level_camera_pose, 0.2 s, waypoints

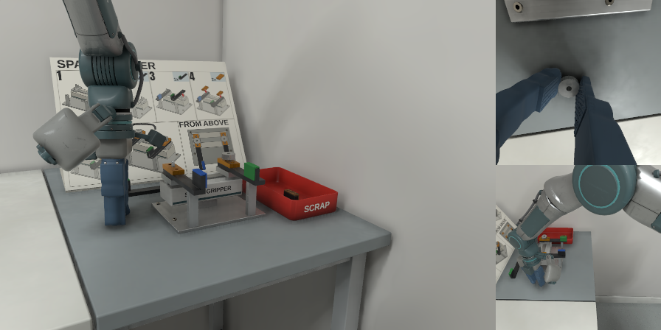R -213 267 620, 2 99 -12, 16 -12 -98, 24. Base. Camera 280, 1 26 96, 100 -3 0
R447567405502599488516488402024 B500500500

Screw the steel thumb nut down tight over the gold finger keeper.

R447564405502599488517488402000
